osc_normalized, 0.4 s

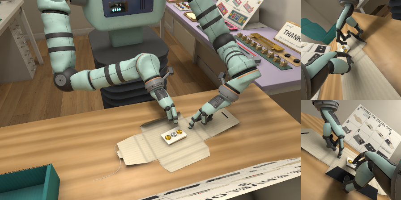R 437 38 799, 22 20 -95, 97 -5 22, 27, tips 13 13 90, 13 70 91, 5 36 62. L 483 140 786, 0 -3 -100, -17 98 -3, 0, tips 28 -65 79, 25 -92 102, 5 -34 54. Base. Camera 889 -181 1290, -74 24 -63, 32 95 -2

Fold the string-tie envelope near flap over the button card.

[0.053, 0.000, -0.051, 0.000, 0.000, 0.000, 0.24, 0.003, -0.024, 0.006, 0.000, 0.000, 0.000, 0.000, 0.000, 0.000, -0.002, 0.000, 0.001, 0.000, 0.000, 0.000, 1.00, 0.000, 0.000, 0.000, 0.000, -0.007, 0.001, 0.000, 0.000, 0.000, 0.000, 0.000, 0.000]
